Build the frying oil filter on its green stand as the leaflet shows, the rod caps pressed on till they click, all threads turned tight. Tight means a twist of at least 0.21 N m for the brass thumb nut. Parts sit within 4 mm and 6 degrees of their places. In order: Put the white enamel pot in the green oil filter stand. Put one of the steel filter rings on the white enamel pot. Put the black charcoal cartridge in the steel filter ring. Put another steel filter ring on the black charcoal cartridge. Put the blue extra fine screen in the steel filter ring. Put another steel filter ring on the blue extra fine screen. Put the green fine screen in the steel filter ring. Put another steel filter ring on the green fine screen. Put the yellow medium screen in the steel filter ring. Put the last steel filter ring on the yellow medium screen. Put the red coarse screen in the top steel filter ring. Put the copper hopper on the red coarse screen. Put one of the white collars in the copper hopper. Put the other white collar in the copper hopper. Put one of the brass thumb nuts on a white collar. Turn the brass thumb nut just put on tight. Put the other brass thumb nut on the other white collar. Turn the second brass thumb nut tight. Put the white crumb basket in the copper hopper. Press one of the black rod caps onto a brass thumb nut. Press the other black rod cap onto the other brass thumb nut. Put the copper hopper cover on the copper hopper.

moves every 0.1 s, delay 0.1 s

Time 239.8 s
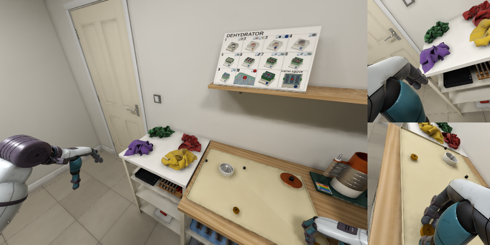C528 R633654303501600498447503585021t522536653i534576654m509578654e672548186 L392616351500600501494501400119t521514652i530370654m506370654e358624235

R514470539501515500500
R516471542501517500500
R519469543501516500500t501510498i499495499m500495499
R524466540502515500500t501511497m500494498
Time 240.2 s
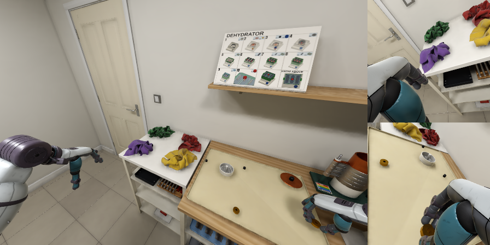C528 R638641319501600498465502594021t522536653i534576654m509578654e672556191 L392616350500600500494500400119t521514652i530370654m506370654e358624235

R528465536502514499500t501512497
R532464531502515499500t501510498m500495498
R533464527502517499500t501510498m500494498
R537463522502518500500t501511498i499494498
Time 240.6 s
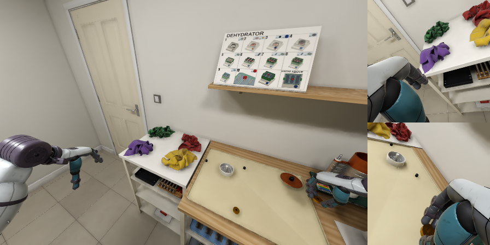C528 R648629332500600500482500598020t522536653i533576655m509578655e672562195 L392616351500600500494500400119t521514652i530370654m506370654e358624235

R539462518502518499500
R541462515501518499500
R542463512501517499500
R544465510502517499500
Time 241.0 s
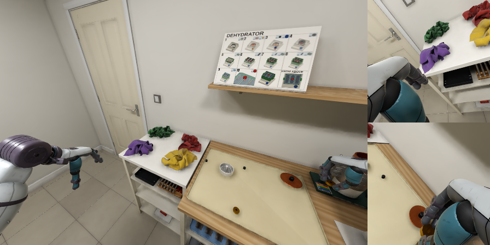C528 R663614340500600502507498600020t522536653i533575655m509577655e672563199 L392616351500600500494500400119t521514652i530370654m506370654e358624235

R546467509502517499500
R549471507501518499500
R552475506501517499500
R554481505501513499500e499502513
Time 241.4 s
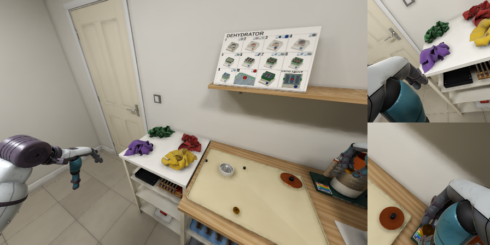C528 R682600344501600504531496595020t522536653i533575655m509577655e672565204 L392616351500600500494500400119t521514652i530370654m506370654e358624235

R555486503501508499500
R557491500501505499500
R557501498500503499500
R558504497500502499500
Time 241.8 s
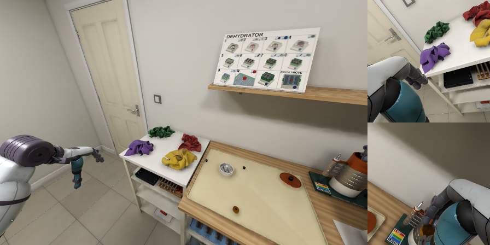C528 R704595346501600505543495590020t522536653i533575655m509577655e672567210 L392617352500600500494500400119t521514652i530370654m506370654e358625236

R558506496500502499500
R558509495500502499500
R556510496500502498500
R549510498500502498500
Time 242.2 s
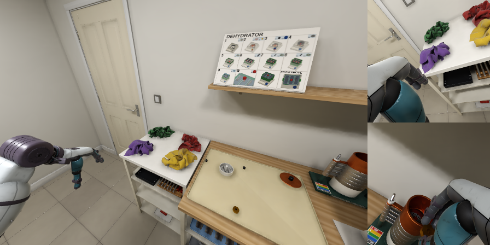C528 R730597345500600505546495588020t522536653i533575655m509577655e671571220 L392617352500600500494500400119t521514652i530370654m506370654e358625235

R541510501500502498500
R532510508
R525511514
R518512519
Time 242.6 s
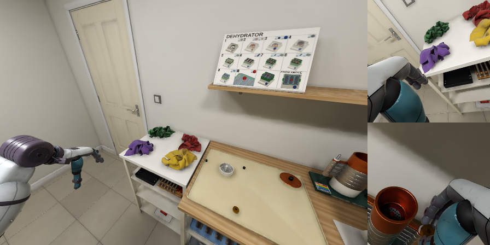C528 R745601346500600506548495587020t522536653i533575655m509577655e669572233 L392617352500600500494500400119t521514652i530370654m506370654e358625236

R513511519
R507506513
R503502505
Rt501510498i499496499
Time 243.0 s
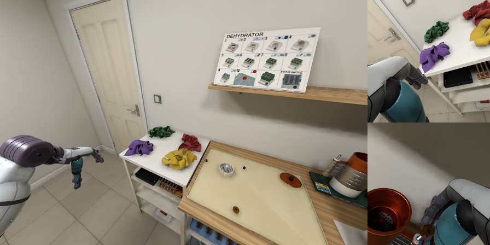C528 R750604352501600505548495587020t522536653i533575655m509577655e667572241 L392617351500600500494500400119t521514652i530370654m506370654e358625235

Rt501508498i500497499m500496498
hold
hold
hold
